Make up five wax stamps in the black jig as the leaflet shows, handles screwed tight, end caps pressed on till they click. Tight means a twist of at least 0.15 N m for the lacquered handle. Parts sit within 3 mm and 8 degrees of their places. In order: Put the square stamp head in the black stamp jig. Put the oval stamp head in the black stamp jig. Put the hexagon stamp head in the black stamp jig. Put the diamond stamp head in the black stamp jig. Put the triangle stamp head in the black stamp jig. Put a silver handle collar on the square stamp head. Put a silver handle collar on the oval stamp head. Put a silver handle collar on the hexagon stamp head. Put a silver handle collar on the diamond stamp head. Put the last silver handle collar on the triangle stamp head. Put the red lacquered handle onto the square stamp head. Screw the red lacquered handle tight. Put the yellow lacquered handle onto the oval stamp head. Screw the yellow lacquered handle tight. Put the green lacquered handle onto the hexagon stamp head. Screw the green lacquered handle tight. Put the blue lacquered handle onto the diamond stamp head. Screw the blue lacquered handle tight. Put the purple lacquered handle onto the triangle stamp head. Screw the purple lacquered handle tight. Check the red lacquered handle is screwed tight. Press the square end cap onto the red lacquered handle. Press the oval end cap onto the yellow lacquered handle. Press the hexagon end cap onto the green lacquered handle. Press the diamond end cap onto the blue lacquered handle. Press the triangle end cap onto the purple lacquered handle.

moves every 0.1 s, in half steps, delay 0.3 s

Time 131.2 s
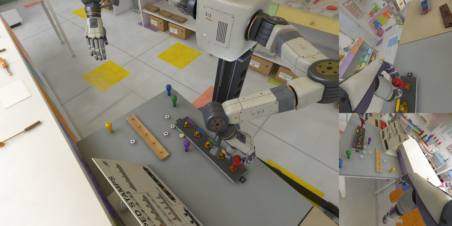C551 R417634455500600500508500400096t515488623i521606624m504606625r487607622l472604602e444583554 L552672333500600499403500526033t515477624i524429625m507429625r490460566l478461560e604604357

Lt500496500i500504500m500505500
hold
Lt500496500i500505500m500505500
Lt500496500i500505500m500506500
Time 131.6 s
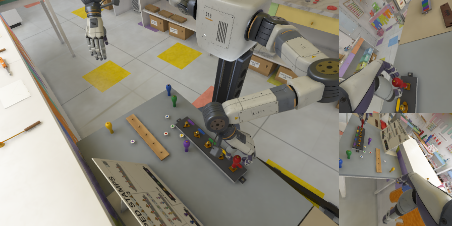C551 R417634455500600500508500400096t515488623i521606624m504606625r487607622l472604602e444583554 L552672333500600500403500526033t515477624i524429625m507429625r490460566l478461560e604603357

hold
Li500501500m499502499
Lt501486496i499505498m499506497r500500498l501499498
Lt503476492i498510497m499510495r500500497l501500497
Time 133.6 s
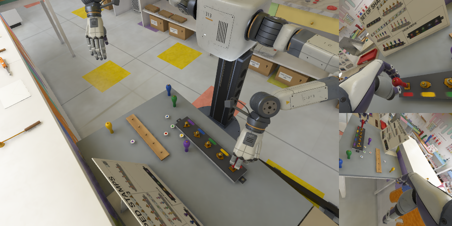C551 R417634455500600500508500400096t515488623i521606624m504606625r487607622l472604602e444583554 L552672334501600500555499584019t516471624i523437625m506437625r490459557l479459552e645611372

L501504496503578501500
L501502497502580499500t500475491
L501502497500580500500
L499504498500588500500
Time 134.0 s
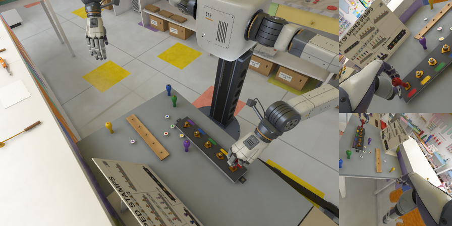C551 R417634455500600500508500400096t515488623i521606624m504606625r487607622l472604602e444583554 L552672334501600500591500541019t515470624i523437625m505437625r490457556l478459551e649612374

L499504498502600499500
L499504498502610499500t500477492i499512496m500512495
L499504496502612499500e401492455
L499502498502606499500
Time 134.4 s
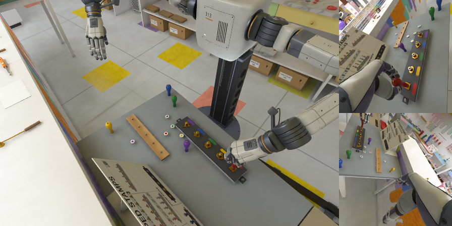C551 R417634455500600500508500400096t515488623i521606624m504606625r487607622l472604602e444583554 L552672333500600499599500483019t515470624i523437625m505437625r490457556l478459551e642611370

L499502498501596497500
L500502500501586497500e418494479
L500504500501572497500
L497502499499562498500e441488489
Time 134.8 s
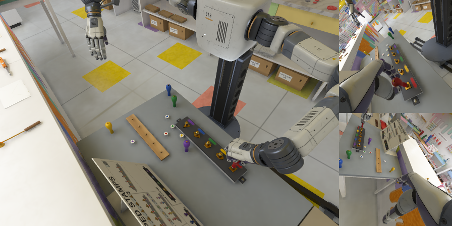C551 R417634455500600500508500400096t515488623i521606624m504606625r487607622l472604602e444583554 L552672333499600499565500424019t515471624i524437625m505437625r490457556l478459551e624609361

L497502499499556498500
L499502498499548498500
L500502500501540497500
L500502500499534498500
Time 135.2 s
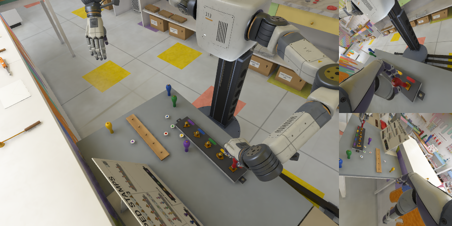C551 R417634455500600500508500400096t515488623i521606624m504606625r487607622l472604602e444583554 L552672333499600500508500400019t515471624i524437625m505437625r490457556l478459551e610608358

L499502498499530498500
L500502500499524498500
L500502500499518498500t496476491e485490499
hold
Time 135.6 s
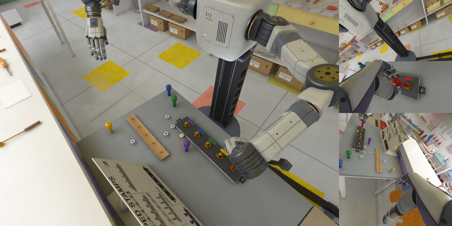C551 R417634455500600500508500400096t515488623i521606624m504606625r487607622l472604602e444583554 L552672333499600500478500402019t517471624i524437625m505437625r490457556l478459551e604608357

L499502498500498500500
L499502498500492500500
hold
hold
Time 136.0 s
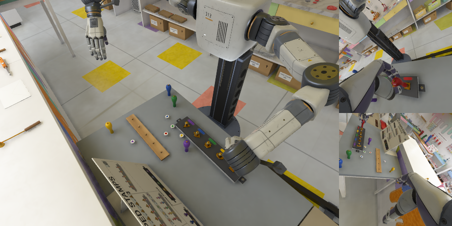C551 R417634455500600500508500400096t515488623i521606624m504606625r487607622l472604602e444583554 L552672333500600500465500406019t517471624i524437625m505438625r490457556l478459551e602606357

hold
Lt497488496i499506498m501506498
Lt499500500i500501500m500501500
Lt500502500i500498500m500498500
Lt500504500i500496500m499496500
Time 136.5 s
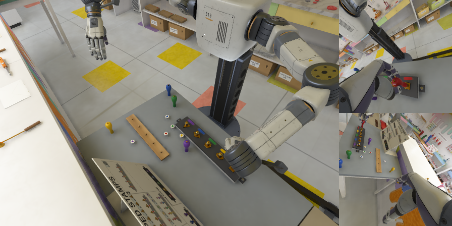C551 R417634455500600500508500400096t515488623i521606624m504606625r487607622l472604602e444583554 L552672333500600500469500405019t517471624i524437625m505437625r490457556l478459551e602607357

Lt499509500i500489500m500488500r500501502l500501502
Lt499510500i500489500m501487500r500502505l501503503
Lt499506500i500493500m501492500r500501504l500502505
Lt499502500m501498500r500502506
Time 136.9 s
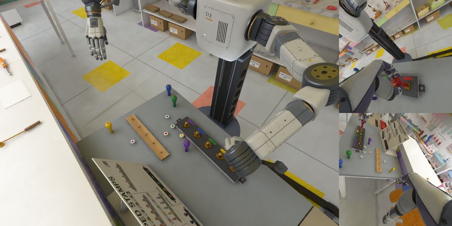C551 R417634455500600500508500400096t515488623i521606624m504606625r487607622l472604602e444583554 L552673333500600500469500405026t517474624i524433625m505434625r490457556l478459551e602607357

Lr500501505l500500502
L500500500r500501504l501500502
L498492501
L496476501500498500500r500500502l501500502
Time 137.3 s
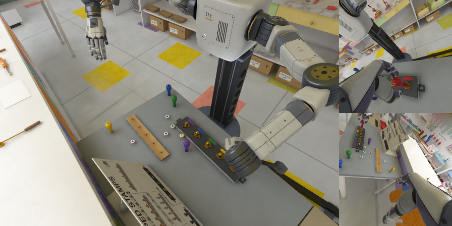C551 R417634455500600500508500400096t515488623i521606624m504606625r487607622l472604602e444583554 L552673333500600500469500405043t516482624i524424625m506424625r490459562l478461556e602607357

L478468510500488500500l500500502
L450476520500474500500
L422488530500462500500
L405496536500454500500e466500500
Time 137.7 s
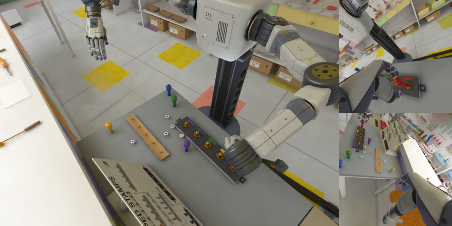C551 R417634455500600500508500400096t515488623i521606624m504606625r487607622l472604602e444583554 L551670333500600500470500405043t515482624i524424625m506424625r490460566l479461558e602606357

L396500542500450500500e464500500
L394500542500448500500e462498501
L392500543501446502500e465498502
L392500543501446502500e467496503
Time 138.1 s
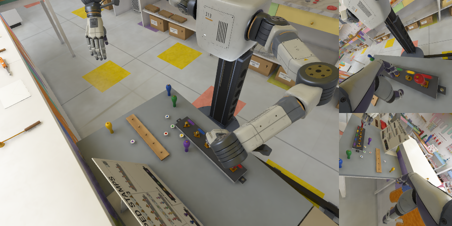C551 R417634455500600500508500400096t515488623i521606624m504606625r487607622l472604602e444583554 L534667340500600500498500400043t515482624i524424625m506424625r490460566l478461559e597606357

L394500542501448502500e465494504
L394500542501448502500
L396500542499448503500
L395500540499448503500e458488509
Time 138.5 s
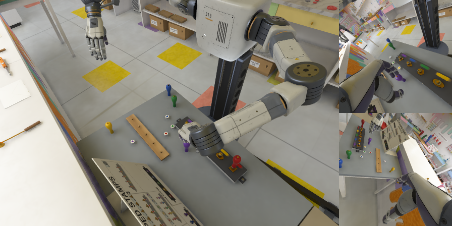C551 R417634455500600500508500400096t515488623i521606624m504606625r487607622l472604602e444583554 L512667348501600500536500407043t515482624i524424625m506424625r490460566l478461559e589605357

L392500543499446503500
L392500543499446503500
L392500543499446503500e439478520
L392500541498448501500e430470530
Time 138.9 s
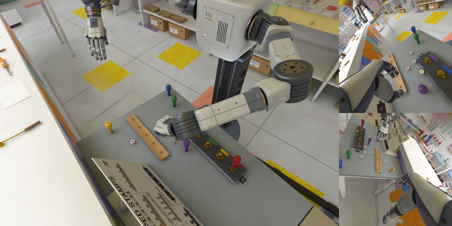C551 R417634455500600500508500400096t515488623i521606624m504606625r487607622l472604602e444583554 L490667357501600500567500426043t515482624i524424625m506424625r490460566l478461559e580604358

L392500541498448501500e422468537
L394500542499448503500e421474541
L392498543499446503500e415474552
L394500542498446501500e410480562
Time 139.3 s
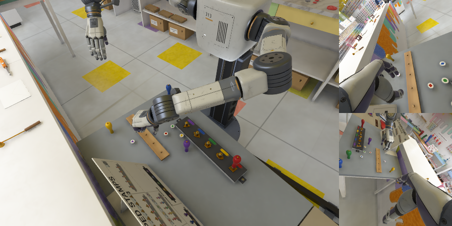C551 R417634455500600500508500400096t515488623i521606624m504606625r487607622l472604602e444583554 L467667365501600500590499456043t515482624i524424625m506424625r490460566l478461559e567599363

L392498541498446501500e405488572
L392502541498448501500e403508579
L397504539498452501500e408528582
L408512535498456501500e418546580
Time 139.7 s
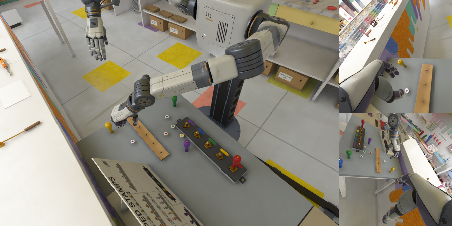C551 R417634455500600500508500400096t515488623i521606624m504606625r487607622l472604602e444583554 L445667374501600501600499493043t515482624i524424625m506424625r490460566l478461559e549594373

L434518524497466503500e441546562
L464526513496480501500e471542536
L486524503498492501500
L497514499
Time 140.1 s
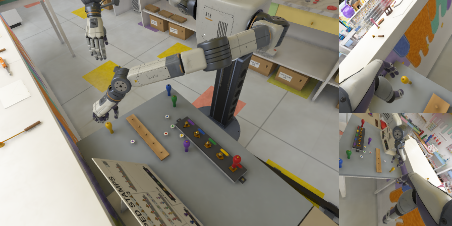C551 R417634455500600500508500400096t515488623i521606624m504606625r487607622l472604602e444583554 L425669382501600501597499526043t515482624i524424625m506424625r490460566l478461559e530600389

hold
hold
L500500500
L500506500
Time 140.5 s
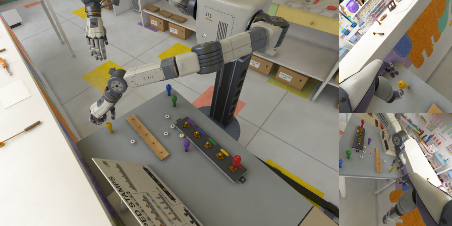C551 R417634455500600500508500400096t515488623i521606624m504606625r487607622l472604602e444583554 L422672383500600501595500531043t515482624i524424625m506424625r490460566l478461559e526606394

L501516497
L501528497e499526496
L499538498e499536498
L500538500e499534498
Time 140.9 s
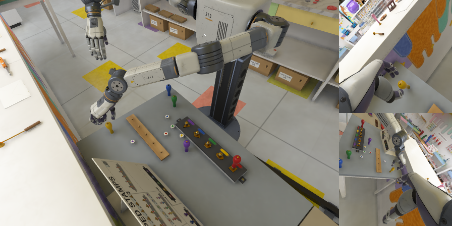C551 R417634455500600500508500400096t515488623i521606624m504606625r487607622l472604602e444584554 L422673383500600500595500531043t515482624i524424625m506424625r490460566l478461559e526606394

L501530502e498528501
L500516500e500514500
Le500508500
hold
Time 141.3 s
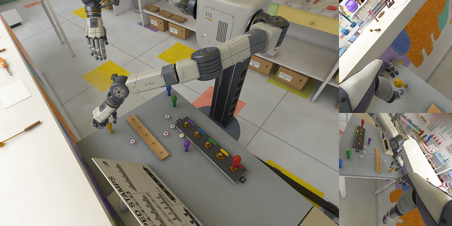C551 R417634455500600500508500400096t515488623i521606624m504606625r487607622l472604602e444583554 L422680382500600500595500531043t515482624i524424625m506424625r490460566l478461559e526613393

hold
hold
Lt500495500i500505500m500505500
hold
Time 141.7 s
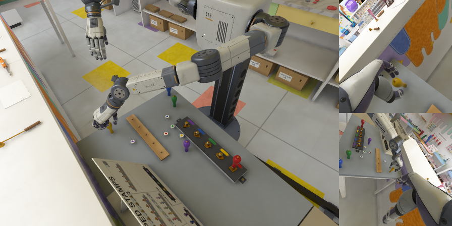C551 R417634455500600500508500400096t515488623i521606624m504606625r487607622l472604602e444583554 L422681382500600500595500531043t515482624i524424625m506424625r490460566l478461559e526615393

Li500505500m500505500
Lt500496500i500505500m500505500
Li500505500m500505500
Lt499496500i500505500m500505500
Lt499496500i500505500m500505500
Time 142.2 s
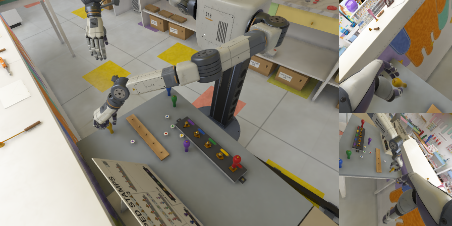C551 R417634455500600500508500400096t515488623i521606624m504606625r487607622l472604602e444583554 L422681382500600500595500531033t516477624i524429625m506430625r490460566l478461559e526615393

Lt500496500i500505500m500505500
Lt500501500i500505500m500501500
Li499506500
L500502500t500494499i499502500m500503499
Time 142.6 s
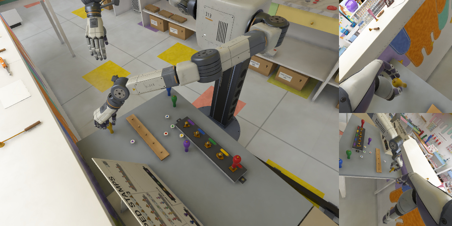C551 R417634455500600500508500400096t515488623i521606624m504606625r487607622l472604602e444583554 L422681382500600500595500531024t515474624i524436625m506435626r490460566l478461559e526615393

Lt501486497i499503499m500506498r500500497l500499498
Lt501487497i499501498l501499497
Lt501488497i499504498m500506498r500500497
L500498500i499505498m500507497r500500497l501499498
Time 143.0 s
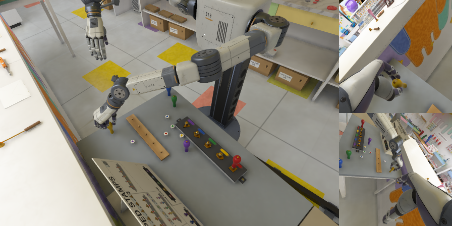C551 R417634455500600500508500400096t515488623i521606624m504606625r487607622l472604602e444583554 L422681382500600500595500531022t515475625i524439626m506436626r490460566l478461559e526615393

L500494500t501489497r500500497l500500498
Re499500498 L500482500t501488497r500500497l500500498e504498494
L500466500r500500497l500500498e505492492
Re500500500 L508444497500496500500i499506498l500499498e514482480
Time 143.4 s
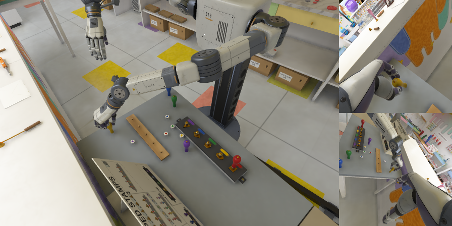C551 R417634455500600500508500400096t515488623i521606624m504606625r487607622l472604602e444583554 L422681382500600500595500531021t515473624i524438625m507436626r490460562l479460556e526615393

L517416494500490500500t500487497m499507497r500499497l500499498e525470468
L540406486500478500500l500499498e542460451
L567416478500464500500t500485496i499506498m499508497r500499498e557450439
L585444471500452500500t500484496i499507498l500499499
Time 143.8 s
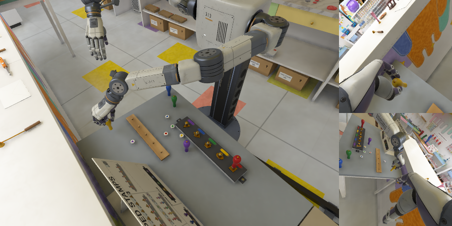C551 R417634455500600500508500400096t515488623i521606624m504606625r487607622l472604602e444583554 L423673382500600500594500533021t515473624i524438625m507436625r490460559l479459553e527613391

L594472471500448500500r500499499
L595496470501448497500
L595502470501446497500m500509497r499499499e551472465
L595504470501446497500e549476470
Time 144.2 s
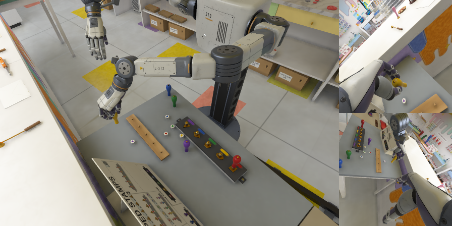C551 R417634455500600500508500400096t515488623i521606624m504606625r487607622l472604602e444583554 L437657378499600500582501557020t515472624i524438625m506437625r490459557l478458551e538603380

L597502469501446497500e546476475
L597504469501446497500
L595502470501446497500
L597504469501446497500
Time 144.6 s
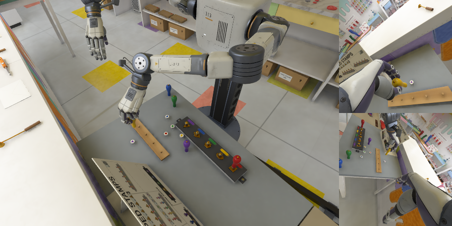C551 R417634455500600500508500400096t515488623i521606624m504606625r487607622l472604602e444583554 L457657372499600500554501584020t515472624i524438625m506436626r490458556l478458551e550597372

L597504469501446497500e542492481
L597504469501446497500e541482485
L595504470501446497500e540482488
L595502470501446497500e544488486
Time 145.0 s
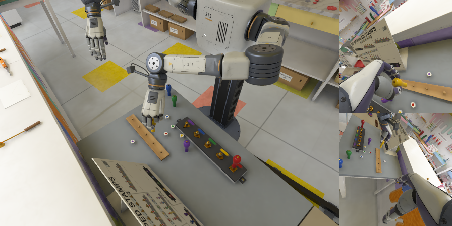C551 R417634455500600500508500400096t515488623i521606624m504606625r487607622l472604602e444584554 L477657366499600500518500598020t515472624i524438625m506436626r490458556l478458551e560595367

L597504469501446497500e548498485
L597504469501446497500e550502484
L598504471501446497500e549492489
L598502471501444497500e553478494
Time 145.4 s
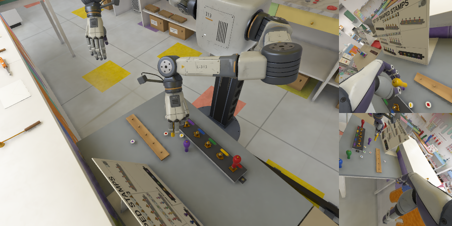C551 R417634455500600500508500400096t515488623i521606624m504606625r487607622l472604602e444583554 L497657360499600500480500598020t515472624i524438625m506436626r490458556l478458551e570592363

L599502469501444497500e555488493
L599504469501446497500e559500492
L599506469501446497500e558492496
L588520473501450497500e550496497
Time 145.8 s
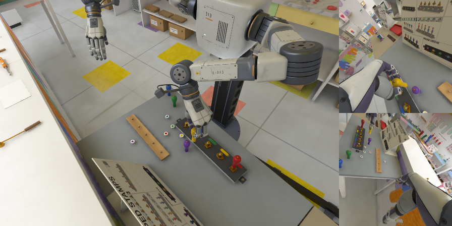C551 R417634455500600500508500400096t515488623i521606624m504606625r487607622l472604602e444583554 L517657353499600499444500583020t515472624i524438625m506436626r490458556l478458551e581590361

L573538478502458499500e540512494
L548550485502472499500e525522493
L521544493
L506530498
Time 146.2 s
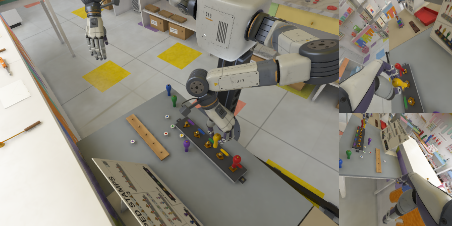C551 R417634455500600500508500400096t515488623i521606624m504606625r487607622l472604602e444583554 L536660348499600499418500557020t515472624i524438625m506436626r490458556l478458551e593589360

hold
hold
hold
hold
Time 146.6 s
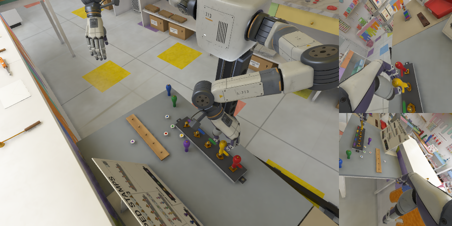C551 R417634455500600500508500400096t515488623i521606624m504606625r487607622l472604602e444583554 L541668346500600500414500550020t515472624i524438625m506436626r490458556l478458551e596593359

L501504497504498501500
L502508495509498501500
L502508495
L501508497
